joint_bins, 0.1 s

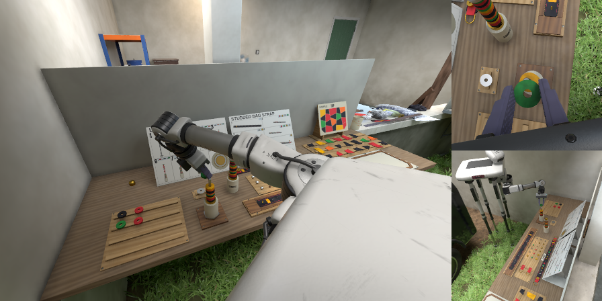R joints 93 111 -85 100 -94 100 107, 601 -413 1013, -9 -46 -89, -98 18 1, 31. Torso joints 576. Base. Head -51 30. Camera 227 -70 1393, 55 -67 -50, -77 -63 0

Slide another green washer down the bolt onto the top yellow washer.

128 128 127 127 127 127 126 60 128 128 128 128 128 128
